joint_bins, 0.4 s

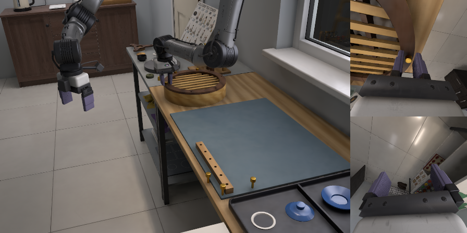R joints 45 14 -59 71 44 -89 45, 558 -85 198, 0 0 -100, 0 100 0, 94. L joints 14 1 -105 96 13 -91 -24, 38 -105 84, 0 0 -100, 77 -64 0, 24. Torso joints 549. Base. Camera 1213 772 669, -72 -51 -46, -56 83 -4

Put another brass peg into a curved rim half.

128 128 128 128 128 128 128 255 129 130 129 136 129 122 128 76 128 128 128 128
